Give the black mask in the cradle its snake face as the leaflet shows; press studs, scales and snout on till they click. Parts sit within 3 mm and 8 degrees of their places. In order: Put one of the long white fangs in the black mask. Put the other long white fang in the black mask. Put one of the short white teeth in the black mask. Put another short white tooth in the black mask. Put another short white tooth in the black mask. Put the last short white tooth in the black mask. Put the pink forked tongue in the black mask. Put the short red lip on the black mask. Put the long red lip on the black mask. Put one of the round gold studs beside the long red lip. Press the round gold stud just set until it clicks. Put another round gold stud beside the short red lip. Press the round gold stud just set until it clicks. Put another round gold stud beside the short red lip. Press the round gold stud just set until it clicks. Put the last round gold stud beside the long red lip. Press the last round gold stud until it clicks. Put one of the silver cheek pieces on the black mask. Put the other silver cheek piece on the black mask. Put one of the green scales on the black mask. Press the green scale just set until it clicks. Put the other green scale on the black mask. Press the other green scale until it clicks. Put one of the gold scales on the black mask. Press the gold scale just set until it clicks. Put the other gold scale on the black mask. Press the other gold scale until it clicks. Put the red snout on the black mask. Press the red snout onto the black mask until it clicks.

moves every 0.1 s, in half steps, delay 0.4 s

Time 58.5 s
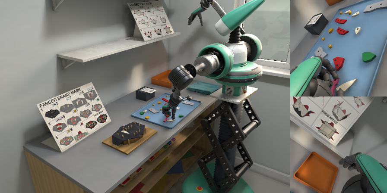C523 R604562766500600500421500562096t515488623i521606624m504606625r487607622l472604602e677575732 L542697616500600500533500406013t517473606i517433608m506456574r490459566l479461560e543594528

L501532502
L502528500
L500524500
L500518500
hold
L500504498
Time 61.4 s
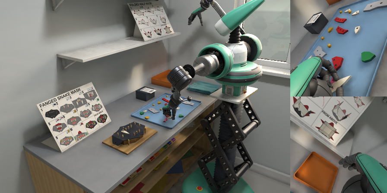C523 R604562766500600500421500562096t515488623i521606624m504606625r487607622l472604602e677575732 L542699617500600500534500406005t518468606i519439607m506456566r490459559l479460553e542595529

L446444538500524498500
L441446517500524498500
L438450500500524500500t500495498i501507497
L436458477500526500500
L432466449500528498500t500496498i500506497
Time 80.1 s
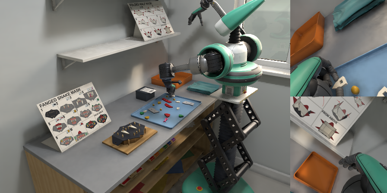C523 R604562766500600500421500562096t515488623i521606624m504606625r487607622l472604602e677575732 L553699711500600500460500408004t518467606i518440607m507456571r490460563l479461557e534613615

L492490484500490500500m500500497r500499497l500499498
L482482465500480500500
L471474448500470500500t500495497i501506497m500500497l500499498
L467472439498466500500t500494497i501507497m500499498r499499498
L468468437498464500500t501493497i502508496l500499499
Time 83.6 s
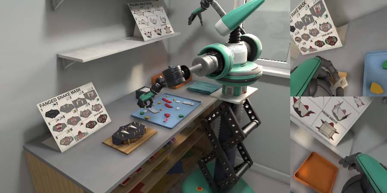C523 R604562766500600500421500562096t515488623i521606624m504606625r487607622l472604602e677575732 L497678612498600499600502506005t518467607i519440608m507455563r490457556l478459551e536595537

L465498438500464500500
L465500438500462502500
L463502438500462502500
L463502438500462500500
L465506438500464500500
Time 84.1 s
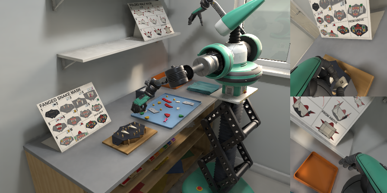C523 R604562766500600500421500562096t515488623i521606624m504606625r487607622l472604602e677575732 L488677595498600499592503540004t519468607i518441608m507455563r490457556l478459551e539594533

L469516441500466502500
L471528448500468502500
L481542469500480500500
L493546488
L500530498
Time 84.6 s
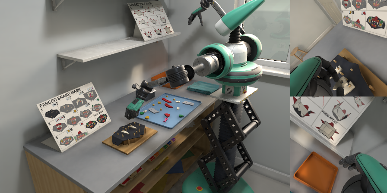C523 R604562766500600500421500562096t515488623i521606624m504606625r487607622l472604602e677575732 L479679578497600498573503569004t519468607i518441608m507455563r490457556l478459551e540593532

hold
hold
hold
hold
L498504500500506500500
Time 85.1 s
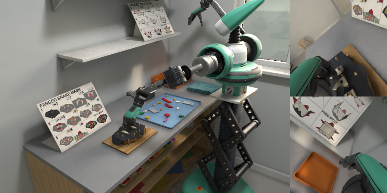C523 R604562766500600500421500562096t515488623i521606624m504606625r487607622l472604602e677575732 L475688572497600498564503577004t519468607i518441608m507455563r490457556l478459551e537596535

L499508498498510500500
hold
hold
hold
L502504499502502499500
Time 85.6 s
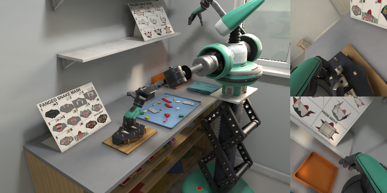C523 R604562766500600500421500562096t515488623i521606624m504606625r487607622l472604602e677575732 L475688572497600498566504575004t519468607i518441608m507455563r490457556l478459551e537596535

L502508499
L500510498502500499500
L500512500
L500508500
hold
hold
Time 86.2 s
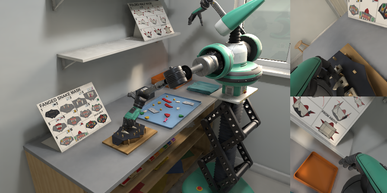C523 R604562766500600500421500562096t515488623i521606624m504606625r487607622l472604602e677575732 L476690572498600498568503573004t519468607i518441608m507455563r490457556l478459551e538596535

L500498500t500492497i502509495
Lt500497499i501503498
L500498500t500501500i500499500
Lt500502500
Lt500503500i499498500
L500496500t500503500i499498500
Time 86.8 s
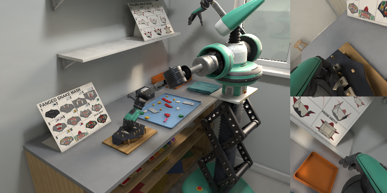C523 R604562766500600500421500562096t515488623i521606624m504606625r487607622l472604602e677575732 L476691572498600499568502573005t519468607i518441608m507455563r490457556l478459551e537596535

L500486500t500503500i499496500
L500474500t500501500m500501503r500502502l500501502
L500468500t499500500m500501506r500501504l501503503
L500470500r500503505l500502505
L500480498m499500506r500501506
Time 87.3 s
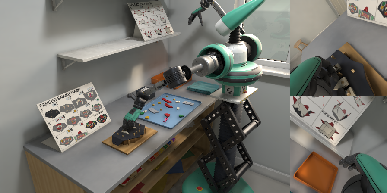C523 R604562766500600500421500562096t515488623i521606624m504606625r487607622l472604602e677575732 L476691572498600499568502573009t519471607i518438608m507455563r490457556l478459551e537596535

Lm499500506r500500504l500500502
Lr500500504l501500502
Lr500500502
L503498505t499502500i500498500r500500502l501500502
L513492524500492500500l500500502
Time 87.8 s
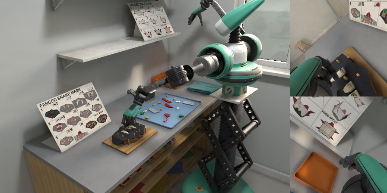C523 R604562766500600500421500562096t515488623i521606624m504606625r487607622l472604602e677575732 L476684572498600499568502574011t518472607i517435608m507456569r490460561l478461556e539594532

L524488545500482500500
L535490570500476500500
L543494586500472500500
L550498594500474500500
L552500594500480498500i500500499
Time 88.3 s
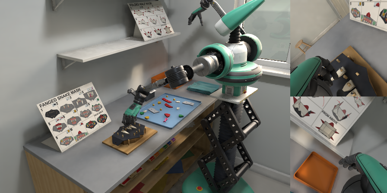C523 R604562766500600500421500562096t515488623i521606624m504606625r487607622l472604602e677575732 L477683574498600499566502575013t517473607i517433608m506456574r490459565l479461559e539594533

L554502593
L556500591500502498500e472514565
L561498589500512500500
L566496586500520500500
L572496579500528498500
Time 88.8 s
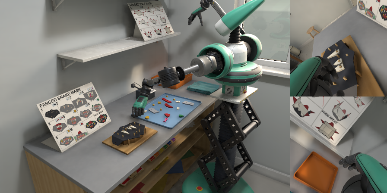C523 R604562766500600500421500562096t515488623i521606624m504606625r487607622l472604602e677575732 L488682596498600499548502588014t517474607i517433608m506456574r490459566l478461559e530600547

L577496576500534498500
L580498570500538500500
L581500565500538500500e494512552
L584502561498536500500e494512558
L586502563500536498500e498516561
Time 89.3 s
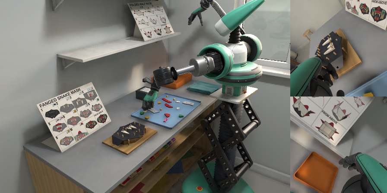C523 R604562766500600500421500562096t515488623i521606624m504606625r487607622l472604602e677575732 L505682619499600499559502581014t517474607i517433607m506456574r490459566l478461559e525604562

L588504564500536498500e501520566
L586504563500536500500e504520571
L584508563500536500500e509522574
L582510563500536498500e515520575
L571516558500536498500e517516566
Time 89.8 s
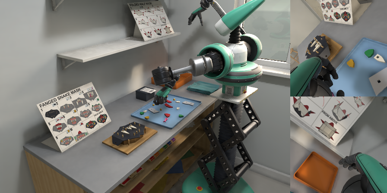C523 R604562766500600500421500562096t515488623i521606624m504606625r487607622l472604602e677575732 L528682637499600499582502557014t517474607i517433607m506456574r490459566l478461559e523608576

L558522551500536498500e516514553
L543528537500538498500e512510536
L529532523500538500500e506506518
L518532512502536500500e501500504
L513532507502536499500
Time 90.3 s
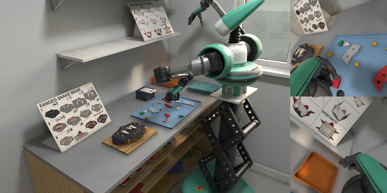C523 R604562766500600500421500562096t515488623i521606624m504606625r487607622l472604602e677575732 L549685654499600499596501526014t517474607i517433607m506456574r490459566l478461559e526613596

L508530502500536498500
L504528499500534500500
L502522499502526500500
L500516498502520499500
L500508498500512498500
